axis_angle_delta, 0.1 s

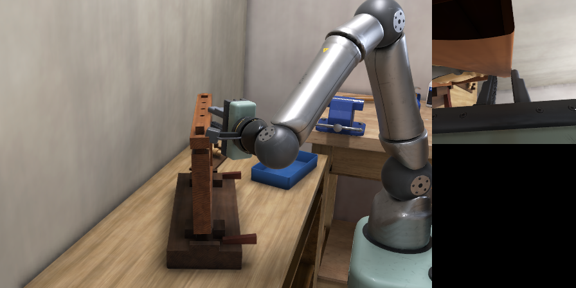R 453 208 253, 74 -67 -4, -1 -7 100, 22. Base. Camera 135 1178 568, 29 -89 -34, -95 -31 2

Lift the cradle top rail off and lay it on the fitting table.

position: 0.0 -0.3 0.2; rotation: -0.63 -0.73 0.27 1.3; gripper: 0.0
